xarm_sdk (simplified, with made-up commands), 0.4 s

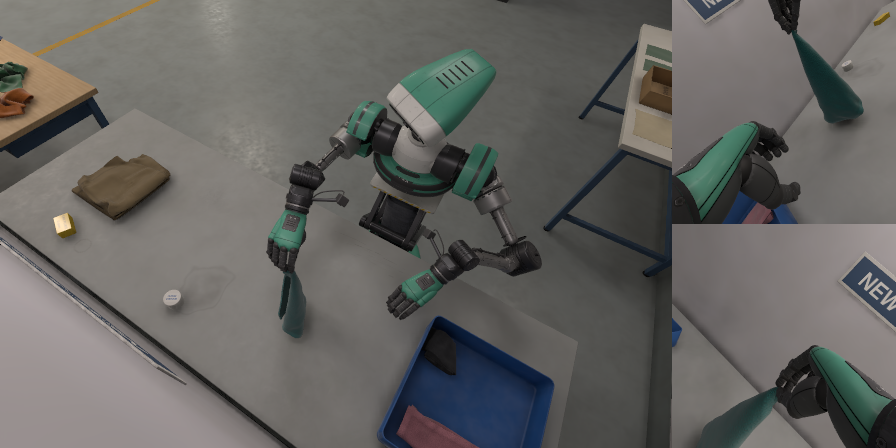R 668 -100 392, 32 8 -95, 92 23 33, 0, tips 14 44 122, 20 58 126, 5 54 123, -12 51 122, -27 54 110. L 548 176 253, 23 -13 -97, -84 48 -26, 47, tips 15 -16 124, 21 -77 126, 4 -78 125, -13 -79 122, -27 -81 109. Base. Camera 978 168 1161, -51 -25 -82, -50 86 5
right.set_servo_cartesian([668.2, -99.7, 392.1, 160.9, 0.2, 104.2])
right.set_gripper_position(0)
right.move_thumb(14.2, 43.9, 121.6)
right.move_index(20.5, 57.9, 125.6)
right.move_middle(4.7, 53.8, 123.4)
right.move_ring(-12.4, 51.4, 121.7)
right.move_little(-27.3, 54.0, 109.6)
left.set_servo_cartesian([548.2, 175.6, 253.0, -165.0, 0.1, -119.6])
left.set_gripper_position(413)
left.move_thumb(14.9, -15.9, 124.4)
left.move_index(20.6, -77.3, 125.5)
left.move_middle(4.1, -77.7, 125.4)
left.move_ring(-12.6, -78.9, 121.7)
left.move_little(-27.2, -80.6, 109.2)
base.move(0.0, 0.0, 0.0)

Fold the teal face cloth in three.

right.set_servo_cartesian([639.0, -76.2, 426.8, 159.6, 0.2, 101.0])
right.move_thumb(16.4, 52.3, 117.9)
right.move_index(19.9, 48.5, 122.1)
right.move_middle(4.7, 53.3, 123.1)
right.move_little(-27.3, 54.9, 109.6)
left.set_servo_cartesian([548.2, 175.8, 252.5, -165.0, 0.1, -119.6])
left.set_gripper_position(418)
left.move_thumb(15.0, -15.8, 124.4)
left.move_middle(4.3, -78.4, 125.4)
left.move_ring(-12.6, -79.5, 121.6)
left.move_little(-27.2, -80.4, 109.2)
base.move(0.0, -0.2, 0.0)
